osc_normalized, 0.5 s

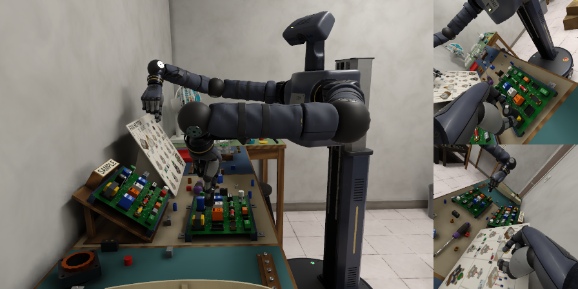R 646 -101 263, 0 0 -100, 17 98 0, 8, tips 15 31 124, 15 63 126, 7 44 74, -10 40 66, -21 39 59. L 510 377 130, 10 -4 -99, 40 92 0, 11, tips 15 -28 124, 15 -63 126, 7 -45 63, -10 -43 56, -22 -41 51. Base. Camera 594 1065 401, -15 -97 -21, -99 16 -3

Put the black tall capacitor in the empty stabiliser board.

[0.000, 0.000, 0.000, 0.000, 0.000, 0.000, 0.84, 0.000, 0.000, 0.000, 0.000, 0.000, 0.000, 0.000, 0.000, 0.000, 0.000, 0.000, 0.000, 0.000, 0.000, 0.000, 0.064, -0.257, -0.075, -0.012, -0.037, -0.562, 1.00, 0.000, 0.000, 0.000, 0.000, 0.000, 0.000, 0.000, 0.000, 0.000, 0.000, 0.000, 0.000, 0.000, 0.000, 0.000, 0.000, 0.000, 0.000]
